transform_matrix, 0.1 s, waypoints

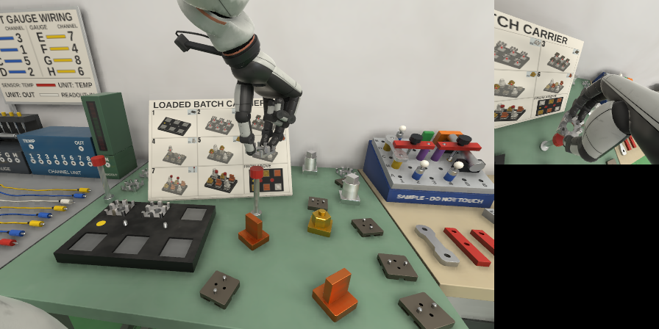R 524 -74 1017, 1 0 -100, 82 -57 1, 42, tips 20 32 176, 33 95 178, 9 95 178, -14 60 79, -31 59 72. Base. Camera 18 -115 1180, 91 13 -40, 14 -99 -1
matrix: 0.567 0.824 0.011 0.524 0.824 -0.567 -0.001 -0.074 0.006 0.009 -1.000 1.017; gripper: 0.042; thumb: 0.020 0.032 0.176; index: 0.033 0.095 0.178; middle: 0.009 0.095 0.178; ring: -0.014 0.060 0.079; little: -0.031 0.059 0.072
base: 0.000 0.000 0.000

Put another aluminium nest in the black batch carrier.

matrix: 0.744 0.668 -0.002 0.505 0.668 -0.744 0.000 -0.035 -0.001 -0.001 -1.000 1.017; gripper: 0.028; thumb: 0.021 0.049 0.172; index: 0.032 0.087 0.176; middle: 0.008 0.087 0.175; ring: -0.015 0.061 0.079; little: -0.031 0.059 0.073
base: 0.001 0.000 0.001
